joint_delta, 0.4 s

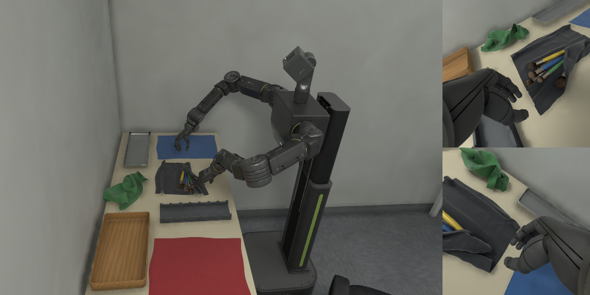R joints 92 56 -120 97 69 -36 60, 549 -256 89, -15 21 -97, 99 -1 -16, 22, tips 13 22 104, 18 57 106, 4 57 105, -11 57 102, -23 58 92. L joints 88 39 -116 119 43 -52 105, 453 52 99, -17 -29 -94, -99 4 17, 22, tips 13 -22 105, 18 -57 105, 3 -57 105, -11 -57 102, -23 -59 92. Torso joints 737. Base. Camera 636 1297 1069, -16 -84 -52, -99 14 7

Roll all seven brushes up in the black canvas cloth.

R483481501491540571353500t500500499i500500499m500501500r500499500l500500500 L475445505480460420561499t500500500m500500500r500500500l500500500 B500500500
